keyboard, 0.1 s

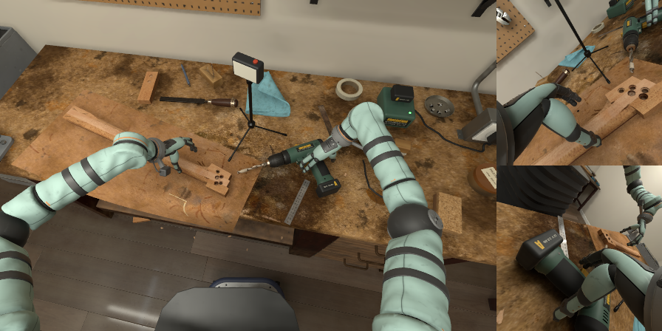R 195 715 362, 1 100 0, -95 1 -32, 81, tips 13 -11 103, 18 89 104, 3 89 106. L -214 673 366, 16 98 -8, -44 0 -90, 68, tips 13 1 105, 18 -79 106, 4 -80 105. Base. Camera 750, -3 89 45, 100 4 0

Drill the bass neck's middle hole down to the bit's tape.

R> f6
